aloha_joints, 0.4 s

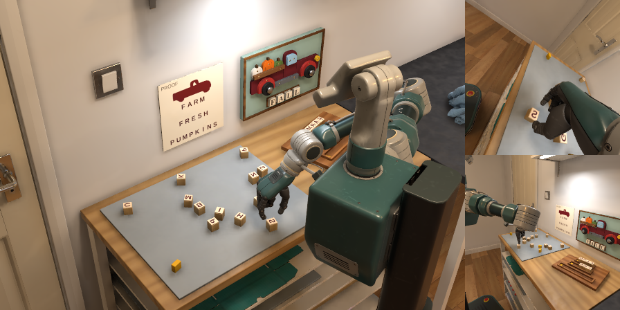R joints 67 78 -93 135 68 -40 -1, 351 -140 68, 0 -1 -100, 48 88 -1, 23, tips 15 20 124, 15 73 126, 6 43 74, -10 40 66, -21 39 60. Torso joints 686. Base. Camera -325 937 1220, 48 -64 -60, -80 -61 0
[1.164, 1.355, -1.619, 2.363, 1.183, -0.690, -0.012, 0.24, 0.015, 0.020, 0.124, 0.015, 0.073, 0.126, 0.006, 0.043, 0.074, -0.010, 0.040, 0.066, -0.021, 0.039, 0.060, 0.686, 0.000, 0.000, 0.000]

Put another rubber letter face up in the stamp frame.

[1.107, 1.331, -1.642, 2.332, 1.101, -0.644, 0.011, 0.21, 0.015, 0.023, 0.124, 0.015, 0.069, 0.126, 0.006, 0.043, 0.074, -0.010, 0.040, 0.066, -0.021, 0.039, 0.060, 0.686, 0.000, 0.000, 0.000]
